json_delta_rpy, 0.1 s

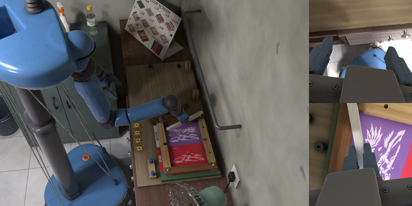R 497 -414 104, 43 -5 -90, -12 -99 0, 13. L 320 -24 107, 40 -40 -82, -71 -70 -1, 94. Base. Camera -273 -1168 1547, 38 51 -77, 80 -60 0

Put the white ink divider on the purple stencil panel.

{"right": {"position": {"x": -14.6, "y": -18.8, "z": 1.1}, "rotation": {"roll": -0.1, "pitch": 0.0, "yaw": -5.2}, "grip": 0.08}}
